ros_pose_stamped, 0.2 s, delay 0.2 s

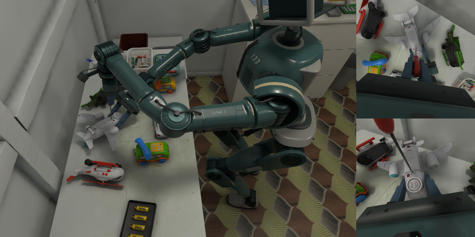R 623 230 795, 47 70 -54, 86 -51 8, 46. L 607 235 933, 14 6 -99, 48 -88 1, 17. Base. Camera 216 783 1614, 15 -60 -79, -97 -24 0
right_pose: {position: {x: 0.6227, y: 0.2302, z: 0.7946}, orientation: {x: -0.751, y: -0.452, z: -0.435, w: 0.206}}
right_gripper: {position: 0.0462}
left_pose: {position: {x: 0.6067, y: 0.2348, z: 0.9333}, orientation: {x: -0.966, y: -0.247, z: -0.073, w: 0.011}}
left_gripper: {position: 0.0166}
base: {forward: 0.0000, left: 0.0000, turn_left: 0.000}

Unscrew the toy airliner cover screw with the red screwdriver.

right_pose: {position: {x: 0.6226, y: 0.2301, z: 0.7951}, orientation: {x: -0.750, y: -0.452, z: -0.436, w: 0.207}}
right_gripper: {position: 0.0368}
left_pose: {position: {x: 0.6064, y: 0.2387, z: 0.9336}, orientation: {x: -0.976, y: 0.205, z: -0.059, w: 0.043}}
left_gripper: {position: 0.0083}
base: {forward: 0.0000, left: 0.0001, turn_left: 0.000}
